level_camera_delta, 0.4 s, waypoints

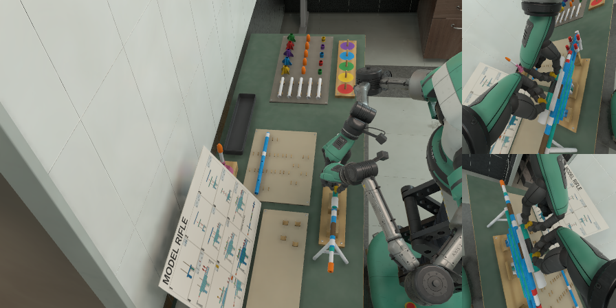R 217 1189 965, 0 100 0, -84 0 -55, 5, tips 15 36 123, 24 55 125, 5 56 125, -10 43 56, -22 42 51. L 201 1175 887, 0 100 0, 55 0 -83, 5, tips 15 -36 124, 24 -56 125, 6 -56 125, -10 -43 56, -22 -42 51. Base. Camera 2188, -9 74 67, 99 12 0

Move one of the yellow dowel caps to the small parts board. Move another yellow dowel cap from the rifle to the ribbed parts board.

R500500500500500500495t502518494i497490496m500491496r500500500l500500500 L500489500500500500495t502485495i497510496m500509496r500500500l501501501 B500500500
